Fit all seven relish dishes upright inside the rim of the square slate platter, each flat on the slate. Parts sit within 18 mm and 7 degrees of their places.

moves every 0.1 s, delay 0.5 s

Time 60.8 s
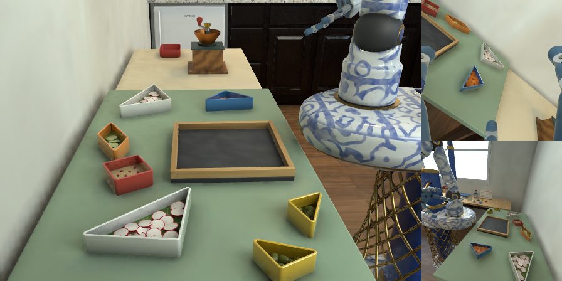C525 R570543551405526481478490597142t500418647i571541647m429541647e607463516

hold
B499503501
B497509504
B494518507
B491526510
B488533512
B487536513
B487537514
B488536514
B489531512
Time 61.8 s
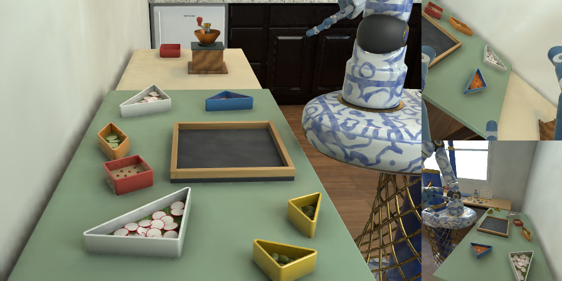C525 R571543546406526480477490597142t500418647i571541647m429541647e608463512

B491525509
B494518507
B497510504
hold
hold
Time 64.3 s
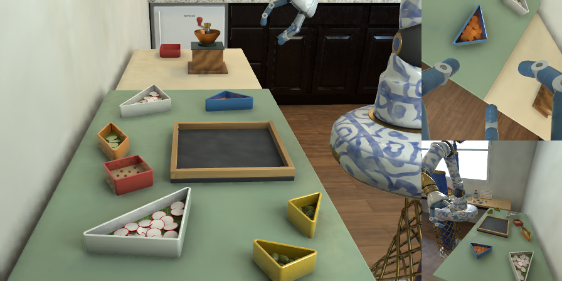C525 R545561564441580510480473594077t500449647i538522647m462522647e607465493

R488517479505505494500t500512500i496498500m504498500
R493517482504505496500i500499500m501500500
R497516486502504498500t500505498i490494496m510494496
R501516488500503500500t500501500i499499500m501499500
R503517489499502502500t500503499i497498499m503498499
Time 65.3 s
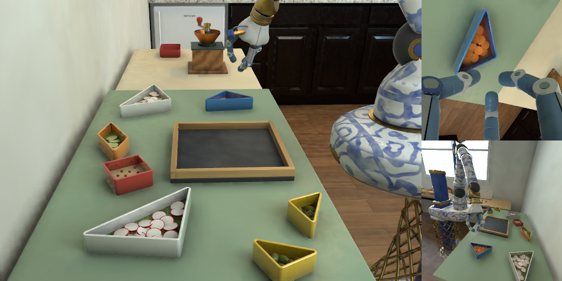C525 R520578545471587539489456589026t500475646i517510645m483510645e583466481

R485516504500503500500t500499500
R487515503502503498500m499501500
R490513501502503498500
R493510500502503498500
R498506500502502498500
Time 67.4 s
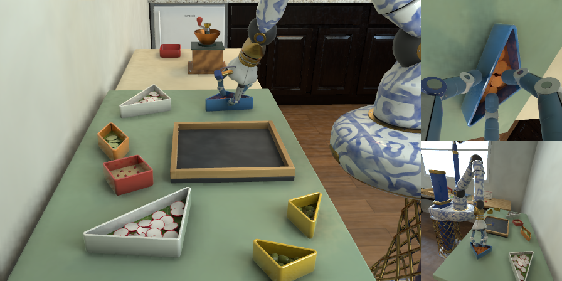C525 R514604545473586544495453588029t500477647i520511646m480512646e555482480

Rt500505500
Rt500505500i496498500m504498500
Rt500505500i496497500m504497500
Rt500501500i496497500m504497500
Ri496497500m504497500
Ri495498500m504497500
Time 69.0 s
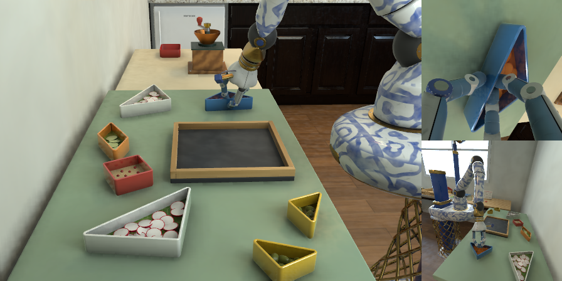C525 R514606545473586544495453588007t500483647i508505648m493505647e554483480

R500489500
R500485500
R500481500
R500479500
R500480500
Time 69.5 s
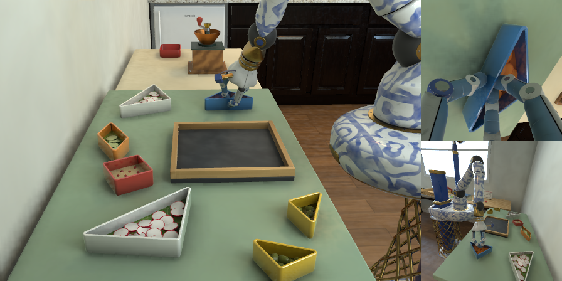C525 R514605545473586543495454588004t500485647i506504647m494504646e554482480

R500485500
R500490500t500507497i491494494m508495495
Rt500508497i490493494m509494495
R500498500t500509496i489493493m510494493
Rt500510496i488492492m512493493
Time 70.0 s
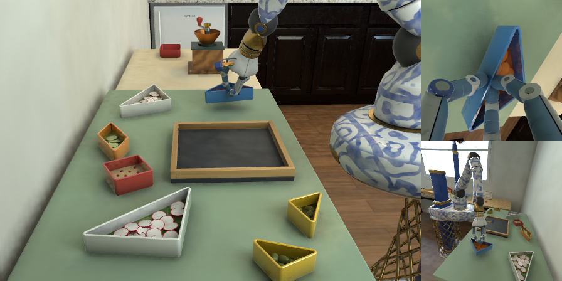C525 R514595545473586543495454589004t500485646i506504647m494504647e562476479

Ri487491491m513493492
Rt500511495i486491490m513492491
R500499498501499501500t500512494i485490489m514492490
R499499495501498502500t500513494i484490489m515491490
R494498487500496503500t500513493i483489488m516491489
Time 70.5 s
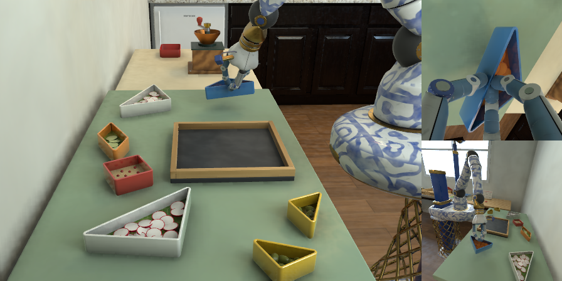C525 R514593545473586543495454589003t500485646i506504647m494504647e564475479

R489497479500492505500t500514493i482489487m517490488
R486495467500487506500t500515492i481488486m518490487
R484494455500484506500i480488485m519489486
R483494447499482504500t500516491i479487484m520489485
R483494441499480502500t500517491i479487483m521488484
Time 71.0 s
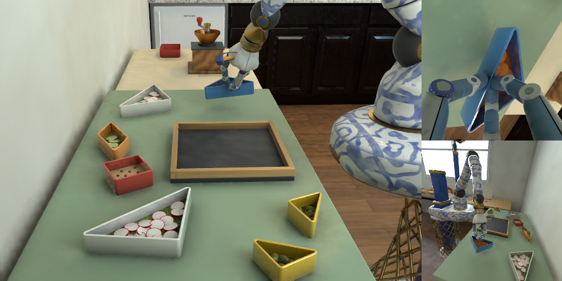C525 R514593543470585543494453588002t500486646i505504647m494503646e564475478

R485493440500479501500t500518490i478486482m522488483
R487493439500479500500i477486482m523488483
R489493440500480500500t500519489i476486480m523487481
R491494446500482500500t500520489i475485480m524487481
R495495458499486500500t500521488i474485478m525486479
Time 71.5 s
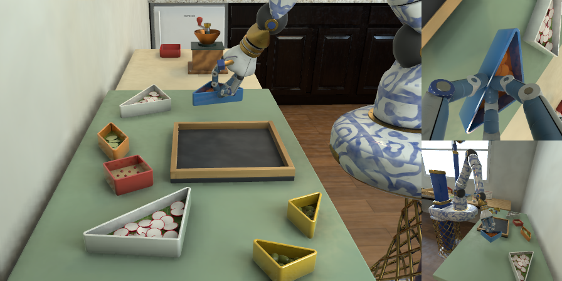C525 R504590520452582531474453584001t500486646i505504647m494503646e569471473

R498497469499490500500m526486479
R500498482500494500500t500522487i473484476m527485478
R501499491500497500500t500523486i472483475m527485476
R501499497i471483474m528485476e501500498
Rt500524485i471483473m529484474e500500498
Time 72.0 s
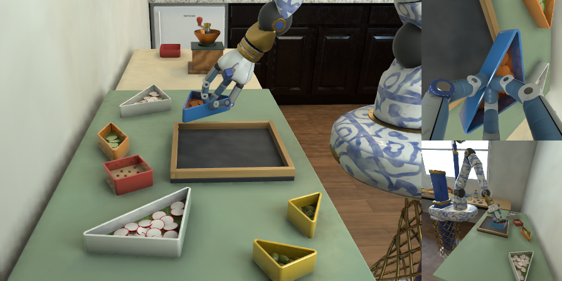C525 R498587486444582511444453568001t500486646i505503646m494502646e577467466

Rt500525485i470482472
Rt500525484i469482471m530483472
R500500501500499500500t500526483i469481469m531483471
R497501505498498498500t500527483i468481469m532483470
R495504511496497496500t500527482i468481467m533482469
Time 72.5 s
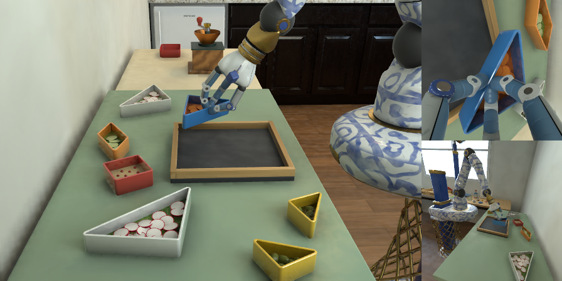C525 R498587481443582507440453565000t500487646i504503646m494502646e578467465

R493505515496496496500t500528482i467480467m533482468
R493510514496495495500t500528481i466480465m534482467
R493514512496495495500m534481466
R493513510496497498500e494517544
R496512505497498499500
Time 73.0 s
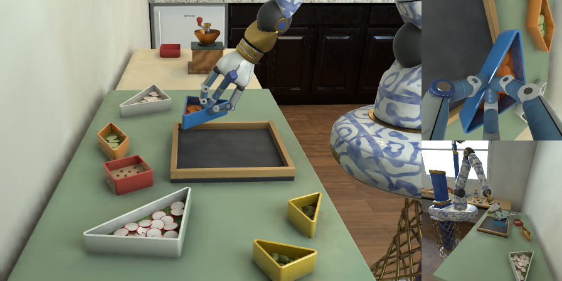C525 R497588482445584504438456565000t500487646i504503646m495502646e577467468

R499511502
R500510501
R499509500
R499508500
R499506502
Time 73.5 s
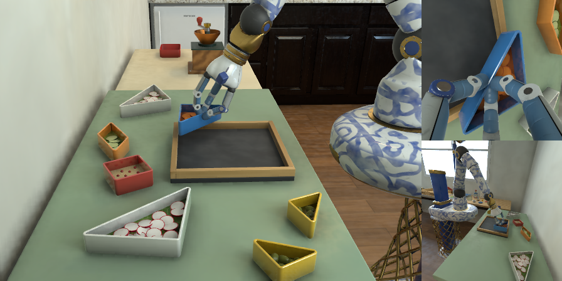C525 R493596488452588493430467563000t500487646i504503646m495502646e573475497

R499505503
R499503502
hold
R499500502
hold
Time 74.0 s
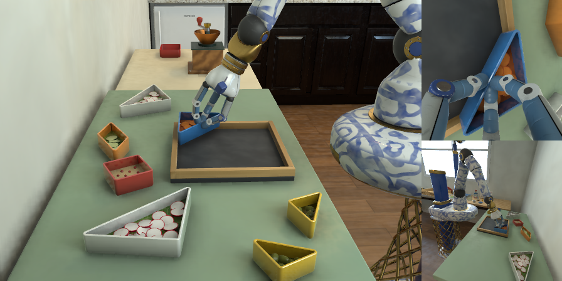C525 R493601488453588493430467563000t500487646i504503646m495502645e568476492

hold
Rt500523486i472484475m527485476
Rt500508496i489494493m510494493
Rt500499500i501500500m499500500
Rt500499500m499500500
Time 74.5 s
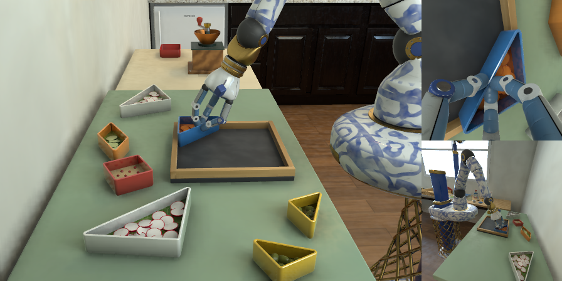C525 R493602488453588493429467563000t500487646i504503646m495502645e566477491

Rt500499500i501501500m499501500
Rt500499499i501501499m499501499
Rt500496499i506503499m495504499
Rt500489499i513507499m488508500
Rt500489500i513507500
R500500500t500494501i509505501
Rt500501501
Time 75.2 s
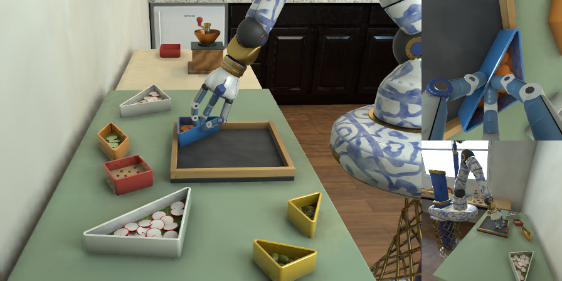C525 R493602488452588493430467563006t500483647i506504647m492503646e566477491

R500496500t500504501m498502501
R500491500t500502500
R501481500t500502499i498499499m501500500
R501471501t500502500i501500500m499500500
R501465502i501500500m499500500
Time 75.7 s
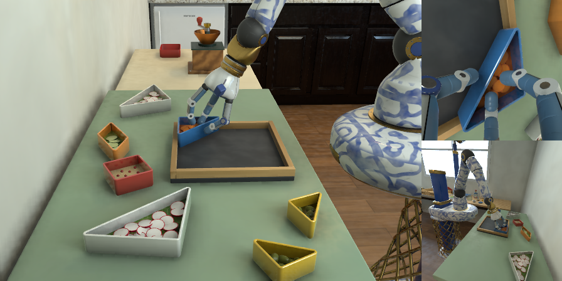C525 R493602488452588493430467563031t500472646i519511646m482510646e566477490

R501466500i501500500m499500500
R500477498500499499500
R500488499
R499495499
hold
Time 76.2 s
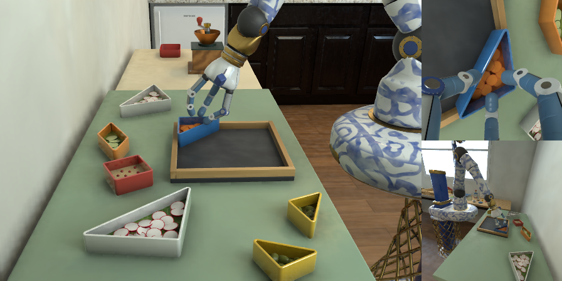C525 R493594488452588493430467563029t500476646i519511646m481511646e575476501

hold
hold
hold
R499500501
R496500503501498500500
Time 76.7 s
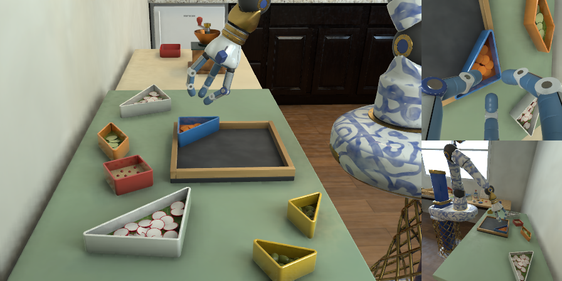C525 R493583488453588493429467563030t500477647i520511646m480511647e584475507

R491501505502496499500e493504502
R487502507503494498500e488505500
R483503508504492498500e484507501
R480505509505490498500e481509500
R477506508505487497500e477510498
R474506507505484497500e475511496
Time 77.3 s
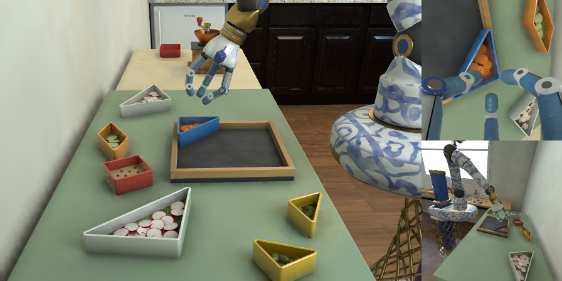C525 R491583489453588493428466561030t500477647i520511646m480511647e584476507

R473507505505482498500e473512494
R471507502505480499500e472513491
R469506499505478500500e471514488
R469505495505477502500e471514486
R468503492504476504500e473514484
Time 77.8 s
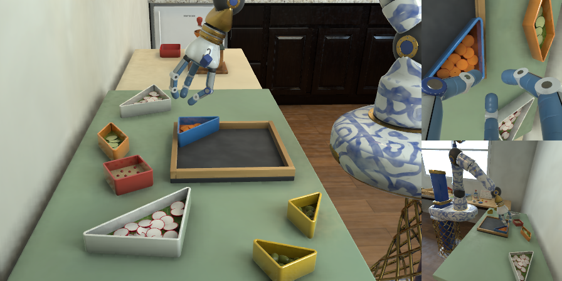C525 R481586494459591492416466542030t500477647i520511646m480511646e574480508

R468501489504476505500e474514482
R469498486505476506500e477513481
R471496484505478507500e480512482
R475495484504480508500e484510483
R478494485503483508500e487508485
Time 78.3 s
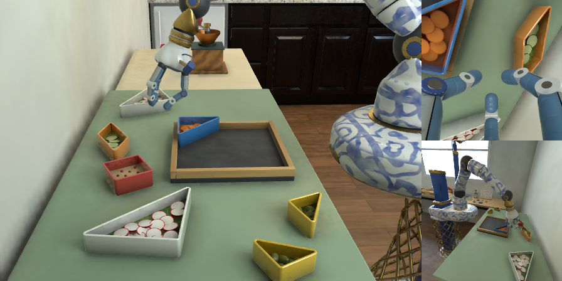C525 R464590493465592484406465503030t500477647i520511646m480511647e558488503

R483495487503486506500e490506488
R488496490503490505500e494504492
R494497494501495503500e497502496
hold
hold
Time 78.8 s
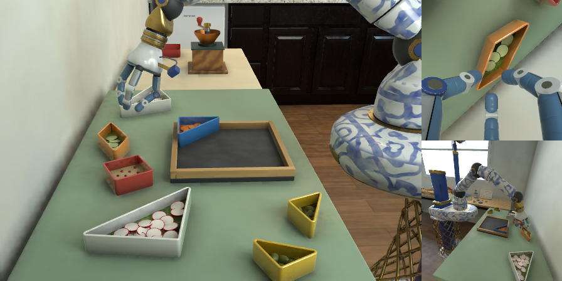C525 R448589485463590476419456462030t500477647i520511646m480511647e546496493

R500501500
R500502500
R500505500
R500511500
R499517500
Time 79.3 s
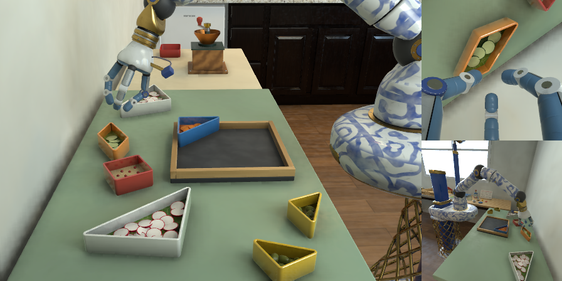C525 R444587482461588474427453451030t500477647i520511646m480511647e543498489

R499520501
R500522501
R500522500
R500522500
R500520500
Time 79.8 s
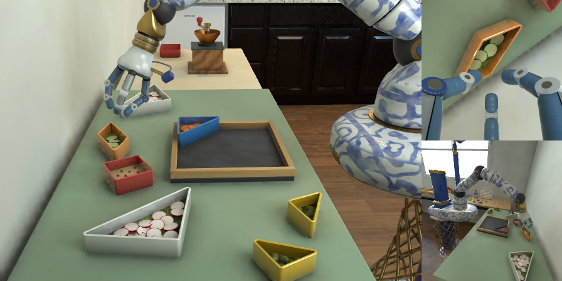C525 R444591482461588474427453451030t500477647i520511646m480511647e542499489

R500519500
R500513501
R500507501
R500502500
hold
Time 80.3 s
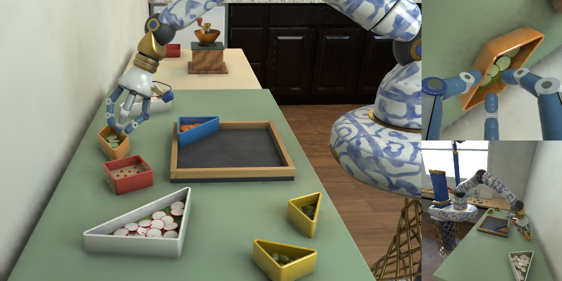C525 R444603482461588474427453451030t500477647i520511646m480511647e539505491

R500500500
Rt500503500i498499500m502499500
Rt500506500i496498500m504498500
Rm504498500
Rt500506500i496498500m504498500
